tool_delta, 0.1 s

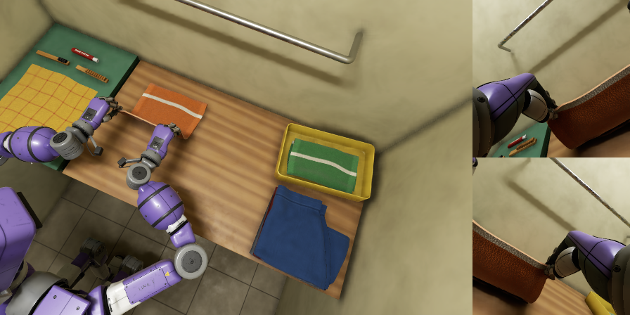R -189 839 391, 25 77 58, 30 -63 71, 0, tips 16 39 126, 21 50 126, 4 48 126, -13 46 121. L -389 837 476, 24 77 59, -30 63 -71, 0, tips 14 -36 125, 21 -49 125, 4 -48 126, -13 -47 122. Base. Camera 987, 5 94 33, 100 -5 0

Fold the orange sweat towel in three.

R500475504504500500500t505543476i498477488m501487492 L500525503496500500500t507457476i497523488m501513492 B500500500
